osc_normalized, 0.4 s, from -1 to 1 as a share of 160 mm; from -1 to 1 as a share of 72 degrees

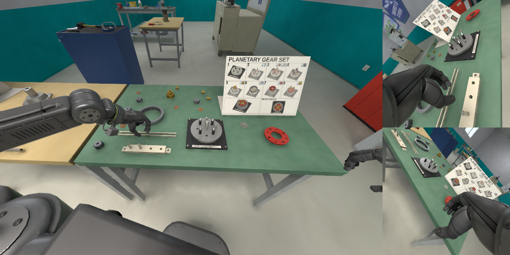R 353 -340 191, 0 0 -100, 82 58 0, 40, tips 13 13 105, 18 66 105, 3 65 105, -10 66 102, -23 68 92. L 389 292 114, 1 -1 -100, -89 46 -1, 19, tips 13 -23 104, 19 -55 105, 6 -55 105, -8 -34 56, -18 -33 50. Base. Head 16 47. Camera 127 22 494, 65 18 -74, 27 -96 0

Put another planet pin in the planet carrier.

[-0.002, 0.002, 0.001, 0.000, 0.000, 0.000, 0.01, 0.000, 0.000, 0.000, 0.000, 0.000, 0.000, 0.000, 0.000, 0.000, 0.000, 0.000, 0.000, 0.000, 0.000, 0.000, -0.075, 0.112, -0.140, 0.005, -0.003, 0.007, 0.52, 0.000, 0.000, 0.000, 0.000, 0.000, 0.000, 0.000, 0.000, 0.000, 0.000, 0.000, 0.000, 0.000, 0.000, 0.000, 0.000, 0.000, 0.000, 0.000, 0.000]
